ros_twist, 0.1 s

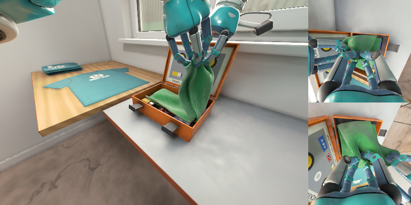R 486 -137 193, -7 31 -95, -12 94 31, 0, tips 0 -4 122, 13 0 125, 0 9 123, -7 0 124. L 430 -97 211, 20 -46 -86, -98 -10 -18, 8, tips 0 10 123, 8 0 123, 0 -12 125, -8 0 123. Base. Head 0 33. Camera 167 0 261, 84 0 -55, 0 -100 0

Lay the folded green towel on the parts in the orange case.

right_twist: {linear: {x: 0.081, y: 0.069, z: -0.104}, angular: {x: -0.10, y: -0.13, z: -0.02}}
right_gripper: {position: 0.000}
right_thumb: {thumb_x: 0.000, thumb_y: 0.000, thumb_z: 0.000}
right_index: {index_x: 0.000, index_y: 0.000, index_z: 0.000}
right_middle: {middle_x: 0.000, middle_y: 0.000, middle_z: 0.000}
right_ring: {ring_x: 0.000, ring_y: 0.000, ring_z: 0.000}
left_twist: {linear: {x: 0.084, y: 0.074, z: -0.109}, angular: {x: -0.07, y: 0.22, z: -0.01}}
left_gripper: {position: 0.000}
left_thumb: {thumb_x: 0.000, thumb_y: 0.000, thumb_z: 0.000}
left_index: {index_x: 0.000, index_y: 0.000, index_z: 0.000}
left_middle: {middle_x: 0.000, middle_y: 0.000, middle_z: 0.000}
left_ring: {ring_x: 0.000, ring_y: 0.000, ring_z: 0.000}
cmd_vel: {linear: {x: 0.000, y: 0.000}, angular: {z: 0.00}}
head: {pan: 0.00, tilt: 0.00}
